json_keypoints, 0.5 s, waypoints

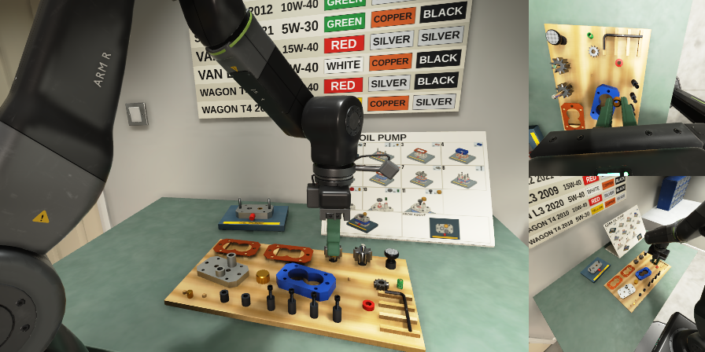R 410 -295 130, -1 0 -100, -100 -7 1, 15. Base. Camera -94 -308 410, 93 25 -28, 24 -97 -5
{"arm": {"points": [410.5, -295.3, 249.5, 427.1, -294.2, 129.4, 392.6, -296.5, 129.6]}, "base": [0.0, 0.0, 0.000]}

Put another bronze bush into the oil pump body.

{"arm": {"points": [569.3, -175.4, 244.2, 579.1, -174.3, 124.2, 559.1, -175.8, 124.2]}, "base": [0.1, 0.0, 0.000]}
